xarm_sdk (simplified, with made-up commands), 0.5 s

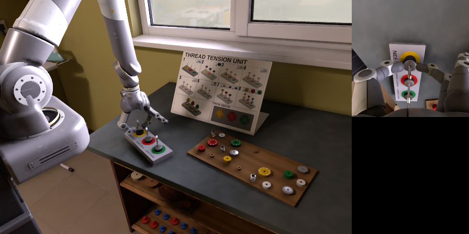R 439 148 804, 0 0 -100, 99 -13 0, 26, tips 0 -27 157, 30 117 164, 0 23 160, -30 115 165. Camera -31 -678 1406, 54 66 -51, 74 -67 -9
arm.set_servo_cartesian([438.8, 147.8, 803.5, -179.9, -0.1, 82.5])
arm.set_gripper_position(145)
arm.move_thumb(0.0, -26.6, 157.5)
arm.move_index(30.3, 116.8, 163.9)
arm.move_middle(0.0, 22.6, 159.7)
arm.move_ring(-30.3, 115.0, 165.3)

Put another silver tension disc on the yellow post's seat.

arm.set_servo_cartesian([438.9, 147.9, 795.4, -180.1, -0.1, 82.4])
arm.set_gripper_position(192)
arm.move_thumb(0.0, -32.0, 157.7)
arm.move_index(30.3, 116.8, 164.0)
arm.move_middle(0.0, 27.2, 159.2)
arm.move_ring(-30.3, 116.0, 165.3)
